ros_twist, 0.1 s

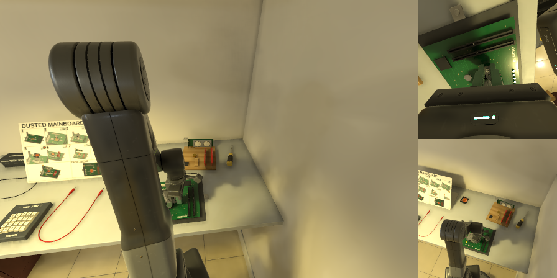R 342 -137 43, 0 0 -100, -84 54 0, 13. Base. Camera -92 -42 651, 72 -39 -57, -48 -88 0

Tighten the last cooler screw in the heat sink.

twist: {linear: {x: 0.018, y: -0.004, z: 0.000}, angular: {x: 0.01, y: 0.00, z: 2.23}}
gripper: {position: 0.013}
cmd_vel: {linear: {x: 0.000, y: 0.000}, angular: {z: 0.00}}
